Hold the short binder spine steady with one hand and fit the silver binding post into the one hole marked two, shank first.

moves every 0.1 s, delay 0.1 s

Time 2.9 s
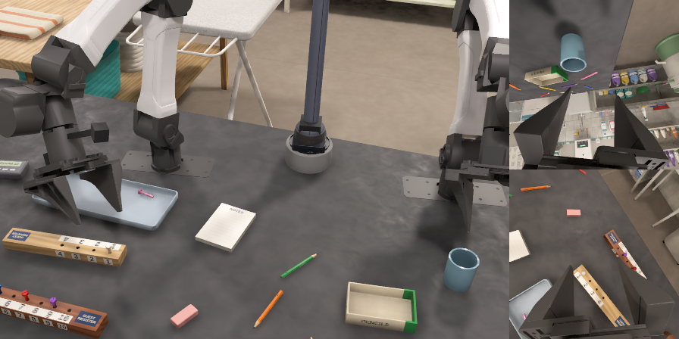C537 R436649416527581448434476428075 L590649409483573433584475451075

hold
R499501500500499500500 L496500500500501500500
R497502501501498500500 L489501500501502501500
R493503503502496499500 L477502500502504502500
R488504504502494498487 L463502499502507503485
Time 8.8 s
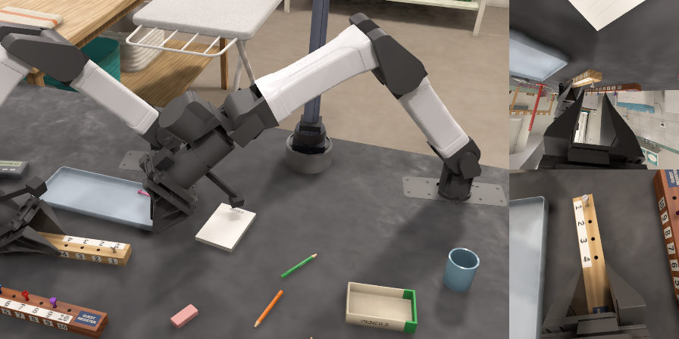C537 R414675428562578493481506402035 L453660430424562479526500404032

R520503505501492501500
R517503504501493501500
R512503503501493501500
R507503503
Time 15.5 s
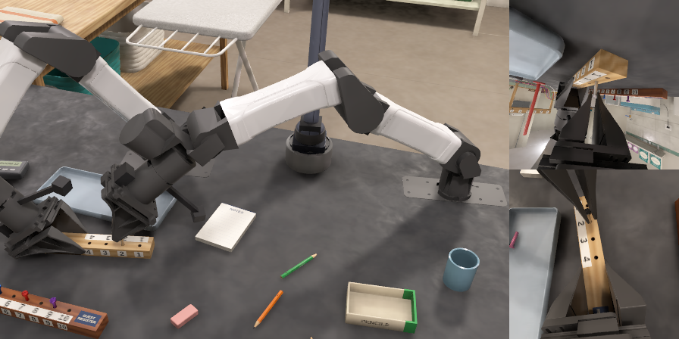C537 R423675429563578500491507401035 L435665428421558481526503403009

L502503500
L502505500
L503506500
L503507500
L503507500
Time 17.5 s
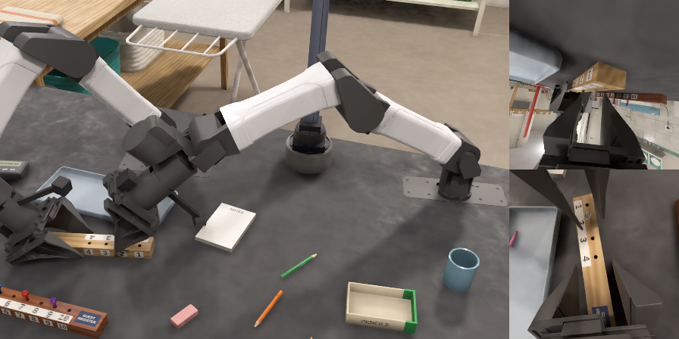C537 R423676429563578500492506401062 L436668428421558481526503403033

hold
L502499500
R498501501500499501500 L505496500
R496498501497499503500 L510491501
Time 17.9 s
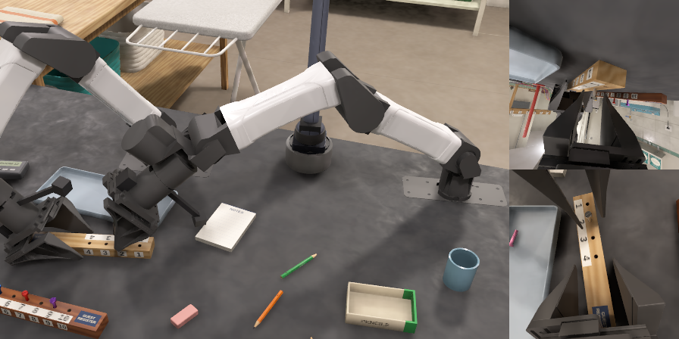C537 R423676430562578500492507401062 L436668428421559481526503403033

R494493500495499504500 L513483503
R488486500493499505500 L516476504
R482479500491500506500 L518473504
R478474500491500506500 L520473504
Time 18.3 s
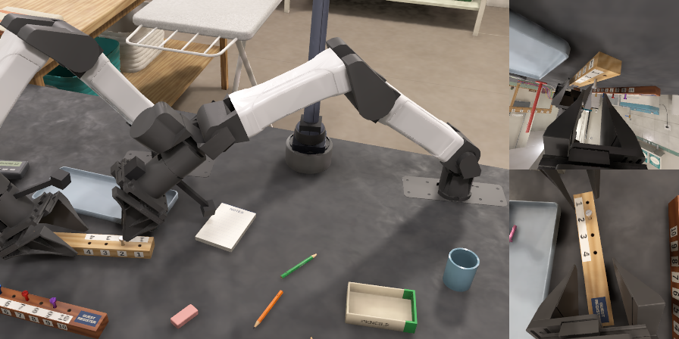C537 R420673429558581495493500400062 L441662429421559481526503403033

R478472499491500506500 L519475504
R482476499492499505500 L515481503
R488482500493499504500 L510487502
R494490500495500502500 L506493501
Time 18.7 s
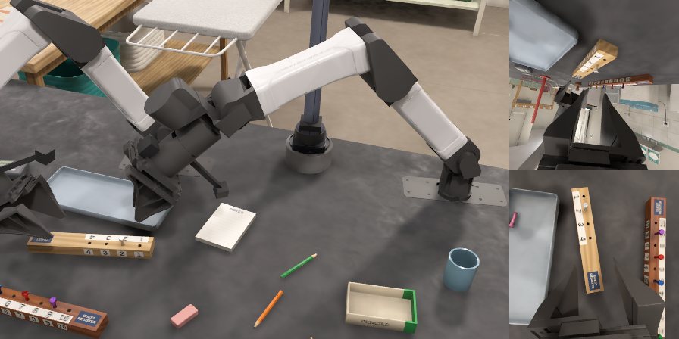C537 R412664429552584486493488401062 L446653431421559481526503403033

hold
hold
hold
hold
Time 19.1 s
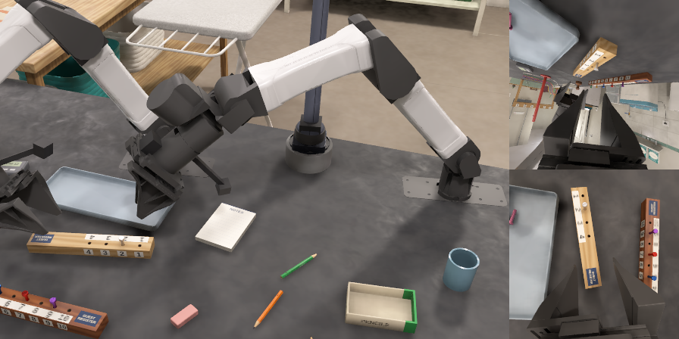C537 R411662429551585484493486401062 L447652431421559481526503403033

hold
hold
hold
hold
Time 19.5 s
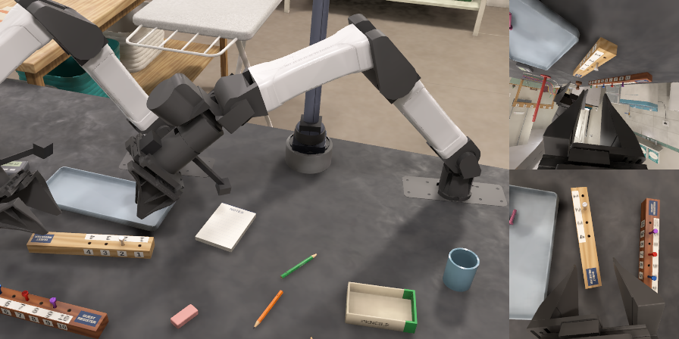C537 R411662429551585484493486401062 L447652431421559481526503403033

hold
hold
hold
hold
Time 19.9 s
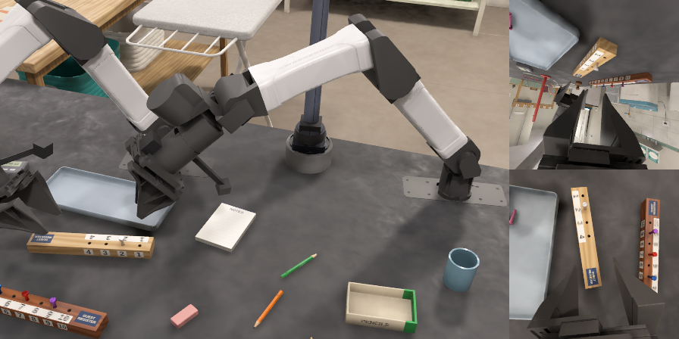C537 R411662429551585484493486401062 L447652431421559481526503403033

done
